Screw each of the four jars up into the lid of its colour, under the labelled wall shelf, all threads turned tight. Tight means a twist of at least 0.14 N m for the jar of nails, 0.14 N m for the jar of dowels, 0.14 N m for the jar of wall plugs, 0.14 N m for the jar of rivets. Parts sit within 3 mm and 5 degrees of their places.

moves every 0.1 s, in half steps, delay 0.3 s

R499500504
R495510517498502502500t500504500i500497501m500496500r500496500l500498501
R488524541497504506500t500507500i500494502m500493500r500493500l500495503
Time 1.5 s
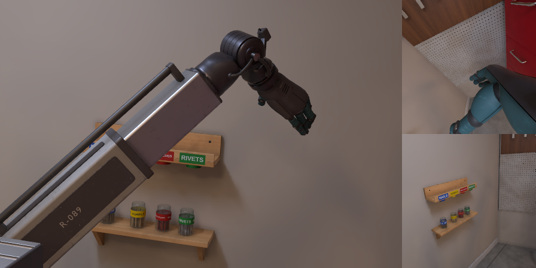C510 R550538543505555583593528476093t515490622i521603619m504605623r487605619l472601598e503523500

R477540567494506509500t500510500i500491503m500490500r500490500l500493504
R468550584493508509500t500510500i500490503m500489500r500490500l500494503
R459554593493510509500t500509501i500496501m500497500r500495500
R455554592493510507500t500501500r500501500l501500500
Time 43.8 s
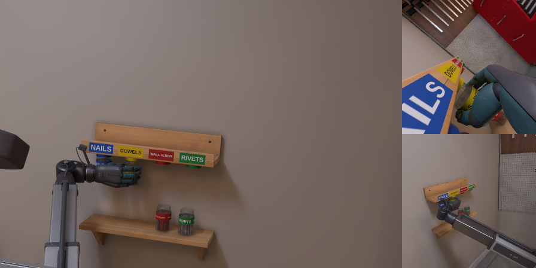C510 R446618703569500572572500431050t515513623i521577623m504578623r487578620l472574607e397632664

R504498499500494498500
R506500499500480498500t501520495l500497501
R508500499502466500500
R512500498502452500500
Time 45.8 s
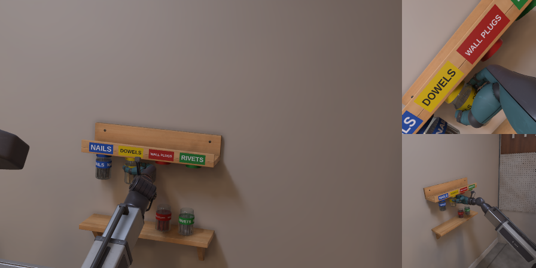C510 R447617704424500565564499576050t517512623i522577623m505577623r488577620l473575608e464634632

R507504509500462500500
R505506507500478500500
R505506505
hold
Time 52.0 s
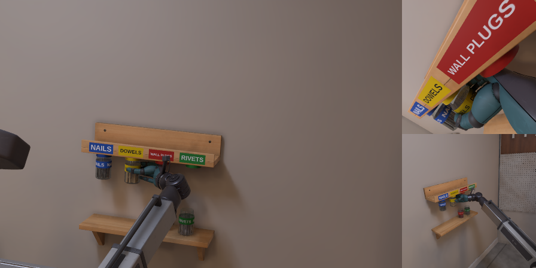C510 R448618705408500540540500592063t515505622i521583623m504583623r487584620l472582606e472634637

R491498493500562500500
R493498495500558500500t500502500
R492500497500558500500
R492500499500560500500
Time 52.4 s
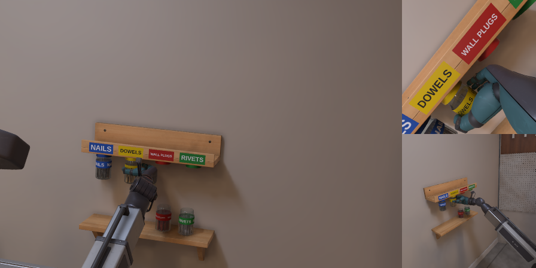C510 R448618704441500581581500559067t515506622i521588623m504588623r487588620l472589604e448635626

R492498499502562500500
R490498498502570500500
R489500502500580500500
R487498504500588500500
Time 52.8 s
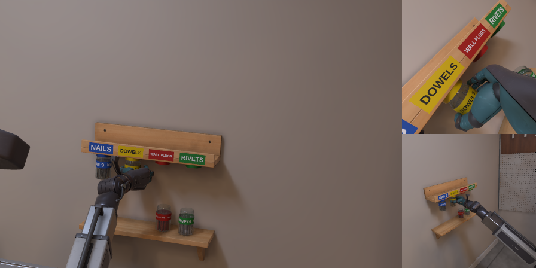C510 R448618703480501598598500520066t515507622i521588623m504588623r487588620l472589604e428635629

R487496504502586500500
R487498504502576500500t500503500i500498500m500497500r500497500l500497501
R491500507502562500500t500507500i500494500m500493500r500493500l500494502
R495500505502542500500t500510500i500491500m500490500r500490500l500491502
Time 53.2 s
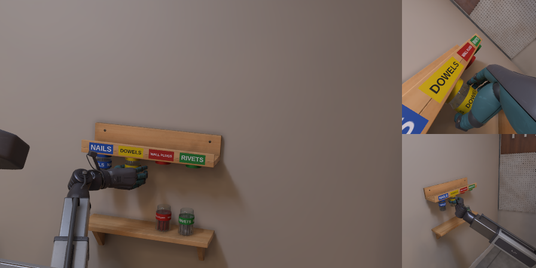C510 R447618703537501593593499463066t515507622i521588623m504588623r487588620l472589604e405633648

Rt500499500i500490500m500489500r500489500l500490502
Ri500489500m500489500r500489500l500490502
Rt500498500i500497500m500499500r500499500l500495501
R504502503498490500500t501509500m500500499r500499500
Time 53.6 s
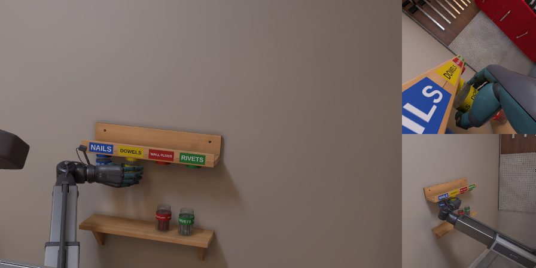C510 R446618703569499573573500431054t515511622i521581623m504580623r487580620l472582606e397632664

R506502503498472500500t501518498i499498499m500500498r501498499
R510500500500452502500t501520497i499492499m500495498
R515500496500434502500i499490499m500493499r500496499
R519502497500420500500t501520496i500487499m500490499l501498500
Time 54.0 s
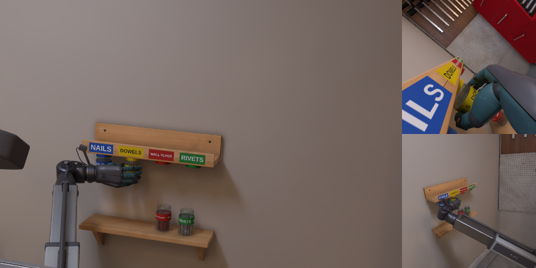C510 R447618703565500576576499435052t515511622i522577623m504577623r487577620l472575608e399633659

R520502501500414500500
R518502501500416502500l500498500
R516502502500426502500t500521495l499497500
R514500504500434500500m500493498
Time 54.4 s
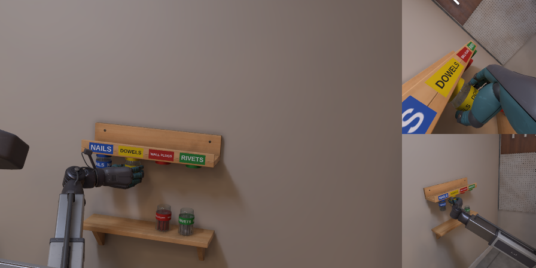C510 R447618703520500598598499480049t516512623i521576623m504576623r487577619l473575608e417634636

R514500504500438500500
R513500506500442502500
R513500506500444502500
R513502508500442500500
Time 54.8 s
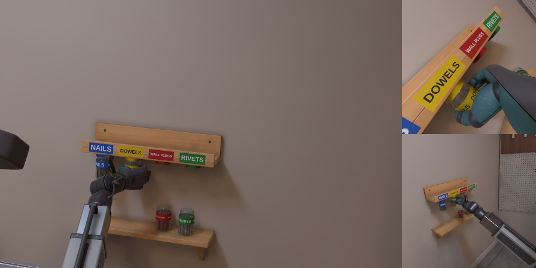C510 R447618704468501595595499532049t516512623i522575623m504575623r487576619l472574607e439635626

R513502510500434500500
R512500512500428500500
R510498514500424500500
R510498514500422500500
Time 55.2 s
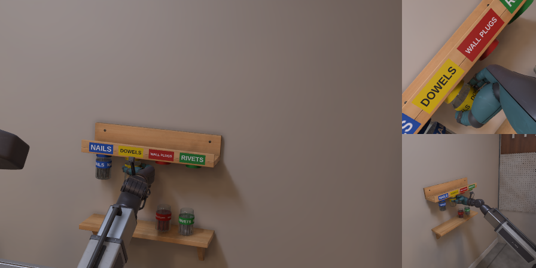C510 R447618704431500573573500569049t516511623i522575623m504575623r487576619l472574607e459634630

R510498512500432500500
R509498509500446500500t499522495l501499500
R509500506500468500500
R510500504
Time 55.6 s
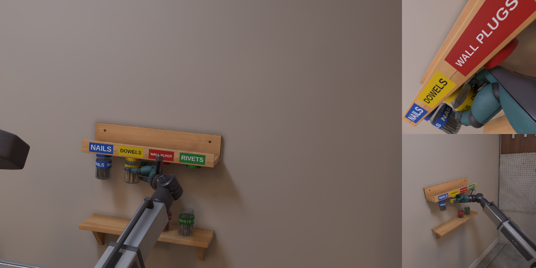C510 R447618705403500526526499597049t515511623i521575623m504575623r487576619l472574607e481632647

hold
hold
R506500503498498500500t500512498i500494499m500496499r500498500
R506502503498496500500t500501500i500499500m500499500r500499500l500499500
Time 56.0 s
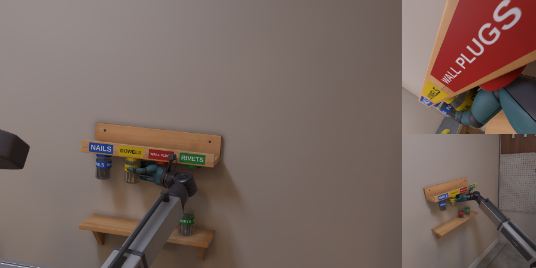C510 R447617705400500507507499600049t515511623i521575623m504576623r487576619l472574607e486632653

Rt500499500i500501500m500501500r500501500l500501500
R506502501500502500500
R507500497500520500500t500500499i500501500m500501500r500502500l500502500
R507498495500540500500t499500500i500501500m500501500l500502500
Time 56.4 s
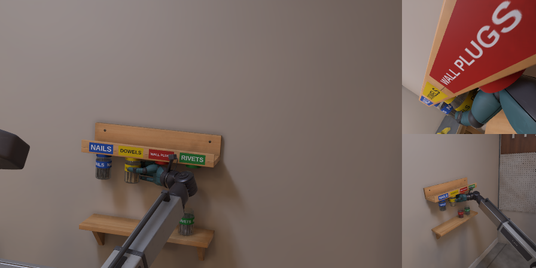C510 R447618705400500506506500600052t515510623i521576623m503576623r487577619l472574607e486632654

R503500492500560500500t499496499i500505500m500505500r500505500l500505499
R500502490498572502500t500495499i500510500m500509500r500508500l500509498
R496502489498576502500t500495499i500510500m500510500r500509500l500511497
R495502491500576500500t500499500l500509498
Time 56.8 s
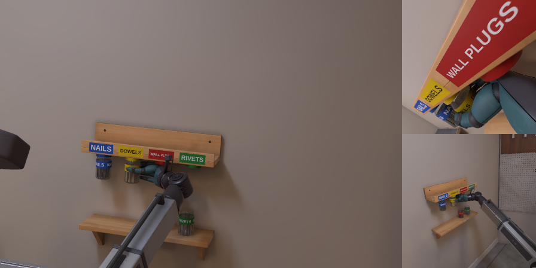C510 R448618705405500533533500595056t515507623i521578623m503578623r487579619l472577607e478633642

R493500491500570500500t500502500r501503500l500504499
R491498493500564500500t500504500
R493500495500558500500l500501500
R492500497500558500500
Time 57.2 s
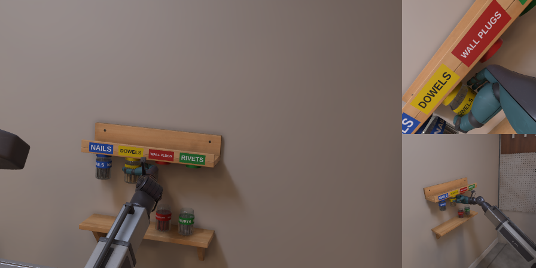C510 R448618704436501577577500564069t515504622i521588623m503588623r487588619l472589604e454634627

R492500499500560500500
R492498501502562500500
R492498501502568500500
R489500502500580500500
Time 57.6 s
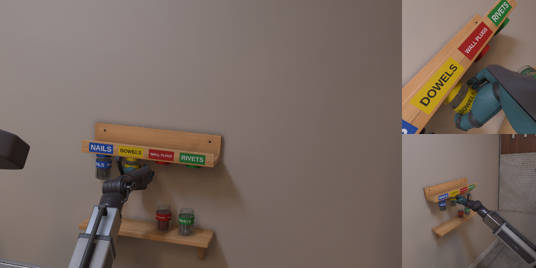C510 R448618703473501596596500527067t515507622i521588623m503588623r488588619l472589604e434635627

R487500504500588500500
R487498504502588500500
R489498506502576500500t500503500i500498500m501497500r500497500l500497501
R489500506502564500500i500494500m501493500r500493500l500494502
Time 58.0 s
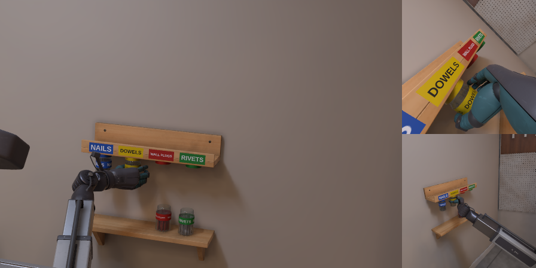C510 R448618703528501596596499472067t515507622i521588623m503588623r488588619l472589604e411634641

R495500505502544500500t500500499i500491500m500490500r500490500l501491502
R499502504500522502500t500499500i500490500m500489500r500489500l501490502
Ri500489500m500489500r500489500l500490502
Rt500498500i500493500m500495500r500495500l500493501
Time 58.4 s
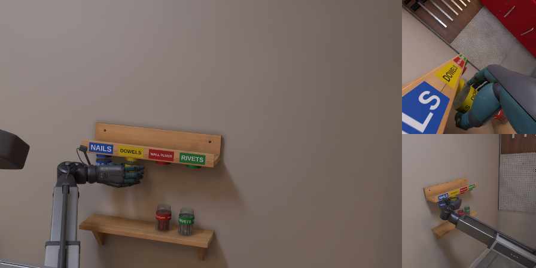C510 R447617703567499574574499433059t515509622i521583623m504582623r488582619l472584606e398632662

R502500502500494500500t500501500i500499500m500499500r500499500l500495501
R504500503500482500500t500508500i500497500m500498499r500498500
R506500501500466500500t501516499i499492499m500495499
R508500499500452500500t501521497i499489498m500493498r500496499l500499500
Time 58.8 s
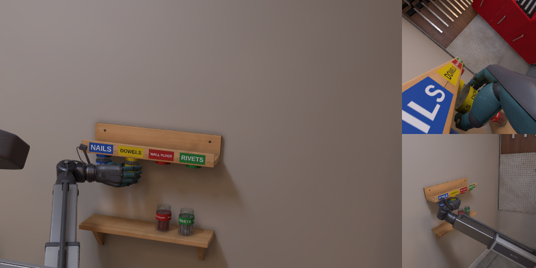C510 R447617702568500573573500432054t515507622i521576623m504576623r488575620l472574608e398632663

R512502500500444500500t501518497i499488498r500495499l501500500
R514502500500438502500
R514502500500436502500r500496499l500499500
R514502502500434500500
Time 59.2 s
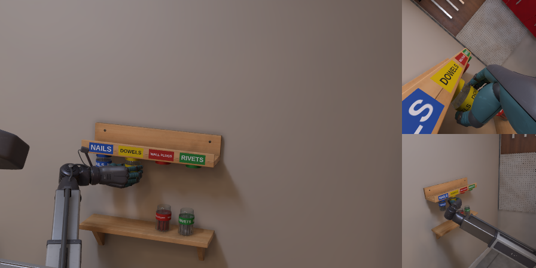C510 R447617703541500591591499459050t515511623i521575623m504576623r487576620l473574608e406633647

R514502504500436500500
R514502504498434502500i500489499r500497500l500498500
R514502504498436502500
R511502506500440500500t500518496l499497500
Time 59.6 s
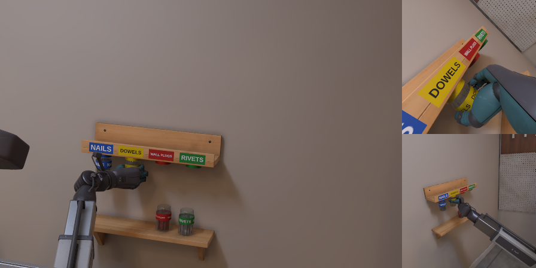C510 R447617703495500600600499505050t516511623i521575623m504576623r487576619l473574608e424634631

R511502506500444500500
R513502508500444502500
R511502508498442502500
R511502510498440500500
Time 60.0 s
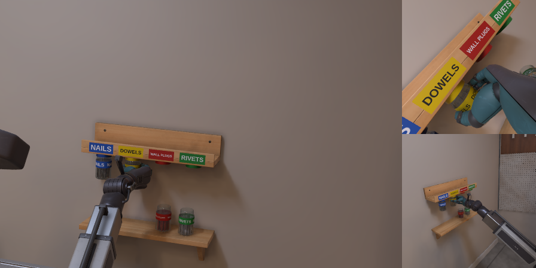C510 R448617704452500588588499548050t516511623i521576623m504576623r487576620l472573608e444635626

R511500510500436500500
R509500509500434500500
R507500509500436500500
R509500506500446502500t499518496m500495499r501496499l501499500
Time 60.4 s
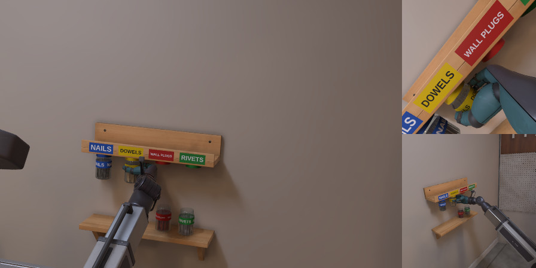C510 R448617705420500560560499580049t516510623i521575623m504575623r487575620l472573608e464634632

R512500504498456502500
R510500502498470500500
Rr500497500
hold
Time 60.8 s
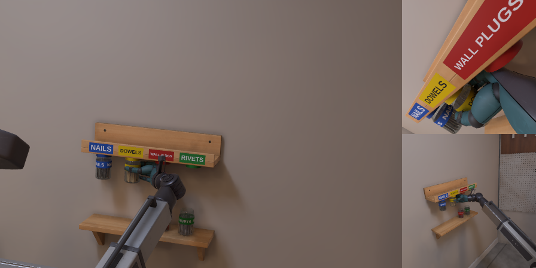C510 R447617705404500527527499596049t515510623i521574623m504575623r488575619l472573608e479632644

hold
R506502501500496502500t499511499i500494500m500497500r500498500
R506502501500498502500t500502500i500499500m500499500r500499500l500499500
Rt500499500i500501500m500501500r500501500l500501500
R506504501
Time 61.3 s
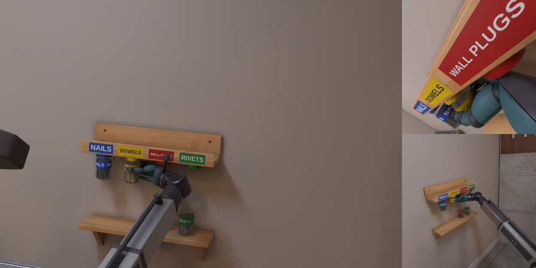C510 R447617705403500523523499597049t515510623i521574623m504575623r488575620l472573608e481632646

R519508495498502500500i500501500m500501500r500501500l500502500
R534514489498510500500t500499500i500501500m500501500r500502500l500502500
R542524480498528500500t500496500i500504500m500504500r500504500l500504500
R539534474500544500500t500496499i500509500m500508500r500509500l500509498
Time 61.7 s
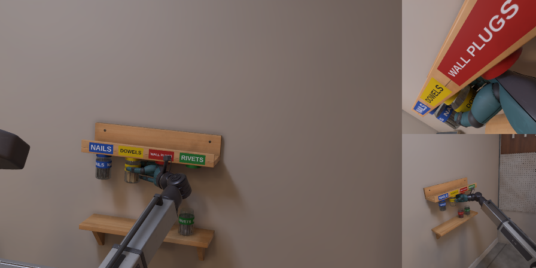C510 R448617705403499523523499597053t515508623i521577623m504577623r488576620l472574608e482633645

R529538468500554500500t500496499i500511500m500511500r500511500l500513497
R520538473498558500500t500496499i500510499m500511500r500511500l501510497
R514540476498562500500t500499499i500506499l500508497
R510540477500560500500l500505498
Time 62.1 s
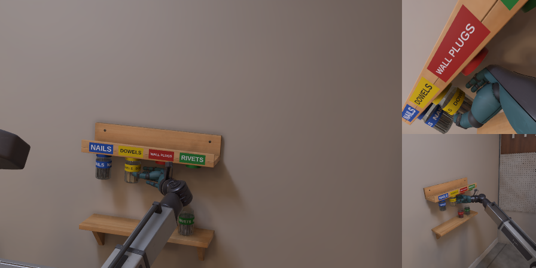C510 R457623701411499546546499589063t515505623i521583623m503582623r487583620l472581607e477639631

R507538481500556500500t500502500l500502499
R506538485500554500500l500501500
R504536486500550500500
R504536488498550500500
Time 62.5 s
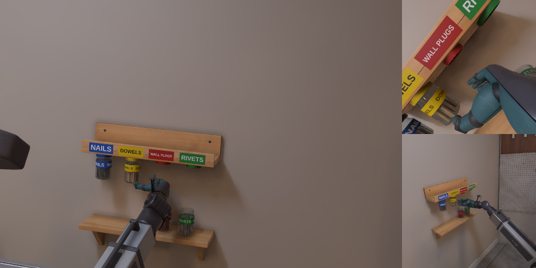C510 R461631696439500580580500561073t515503622i521591623m503591623r487591620l472591603e460648618

R505538493498550500500
R509544493500554500500
R511550496500556500500
R513552496500558500500
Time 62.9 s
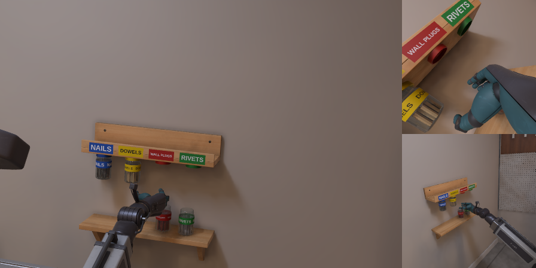C510 R463639694473501596596500528072t515504622i521591622m503591623r487591620l472591603e444655616

R512552498502556500500
R512550502502550500500
R512544504500540500500
R510534504500530500500
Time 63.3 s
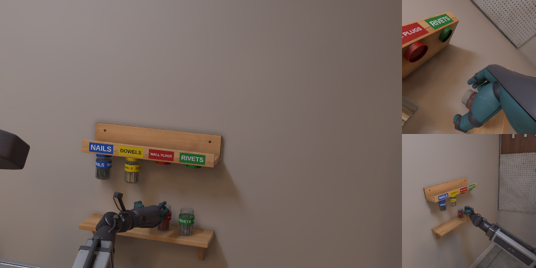C510 R467650692512500599599500488072t515504622i521591622m503591623r487591620l472591603e431663624

R508526503500522500500
hold
hold
R502500502
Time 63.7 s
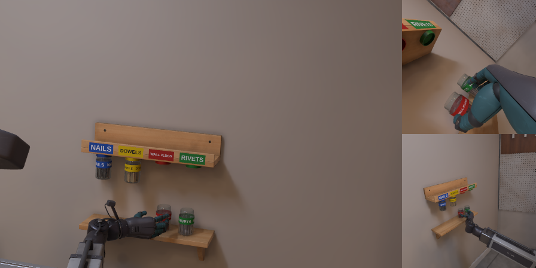C510 R470658692538499593593499462072t515504622i521591622m503591623r487591620l472591603e426669633

hold
hold
R500502502
hold
hold
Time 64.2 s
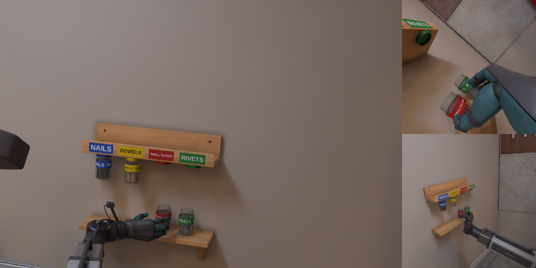C510 R470659692540500591591499460072t515504622i521591622m503591623r487591620l472591603e426670634

R504500503
R508498513500500502500
R514498528
R520500542
R523504548
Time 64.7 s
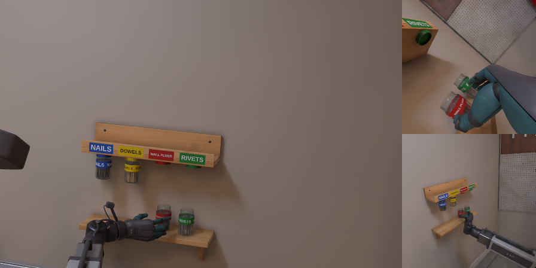C510 R470659693540500591591499460072t515504622i521591622m503591623r487591620l472591603e426669635

R521504544
R517504535t500502500i500498500m501498500r500499500l500499501
R512504526t500505500i500495501m501495500r500496500l500496502
R510502516t500509500i500492501m500492500r500492500l500493502
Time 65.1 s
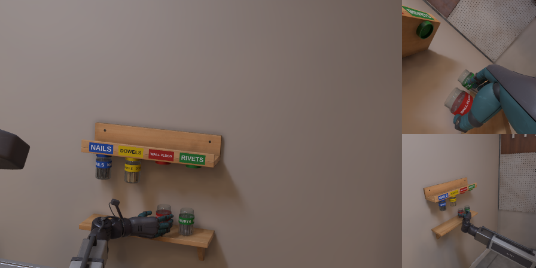C510 R474659702540500591591500460072t515504622i521591622m503591623r487591620l472591603e429669644

R507500507t500511500i500490500m500490500r500490500l500491503
R504500503i500490500m500489500r500489500l500490502
Rt500506500i500492500m500489500r500489500l500492502
Rt500495500i500502500m500499500r500496500l500497501
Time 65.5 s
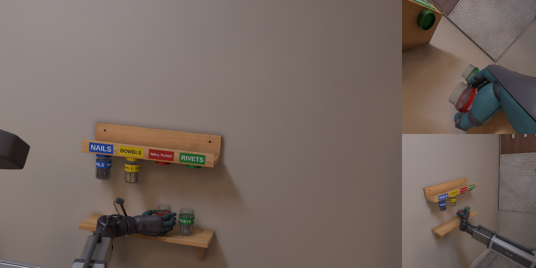C510 R476660706540500591591500460060t515510622i521585623m504585623r487586620l472586605e431669648

Rt500505499i500501500r500499500
Rt501516497i500496499m500500499r500499500
Rt501519497i499492500m500496499r500496499
Rm500494499r500496499
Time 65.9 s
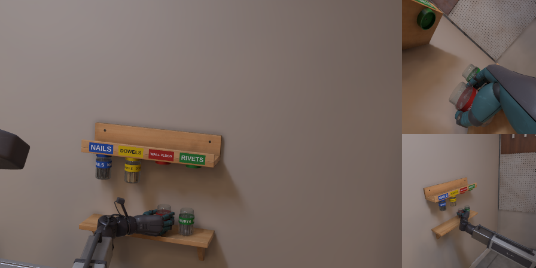C510 R476660707540500591591500460054t515509623i521579623m504578623r487578620l472578607e431669648

Rt499518496i500486499m500489498l500497500
Rl500495501
R500492500500502502500t499519496
R500476498500504502500i500489499
